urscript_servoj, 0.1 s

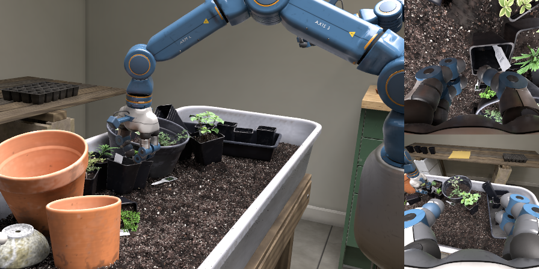R joints 11 31 51 126 9 -21 43, 448 146 406, 55 77 -31, 81 -59 -4, 78, tips 0 -51 116, 15 49 117, -15 49 117. L joints 32 47 -38 69 27 52 144, 387 634 126, 11 -1 -99, 83 56 9, 14, tips 0 20 115, 15 -17 117, -15 -17 117. Torso joints 222. Camera -673 929 455, 89 -39 -25, -39 -92 6
servoj([0.1987, 0.5348, 0.8986, 2.1988, 0.1657, -0.3586, 0.7531]) # right
rq_move(82) # right
set_thumb([0.000, -0.051, 0.116]) # right
set_index([0.015, 0.049, 0.117]) # right
set_middle([-0.015, 0.049, 0.117]) # right
servoj([0.5626, 0.8230, -0.6692, 1.2049, 0.4778, 0.9134, 2.5087]) # left
rq_move(223) # left
set_thumb([0.000, 0.020, 0.115]) # left
set_index([0.015, -0.017, 0.117]) # left
set_middle([-0.015, -0.017, 0.117]) # left
set_torso([0.222])

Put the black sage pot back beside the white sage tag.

servoj([0.1979, 0.5351, 0.8980, 2.1983, 0.1662, -0.3585, 0.7527]) # right
rq_move(80) # right
set_index([0.015, 0.050, 0.117]) # right
servoj([0.5816, 0.8510, -0.6587, 1.1889, 0.4892, 0.9010, 2.5005]) # left
rq_move(222) # left
set_index([0.015, -0.018, 0.117]) # left
set_middle([-0.015, -0.018, 0.117]) # left
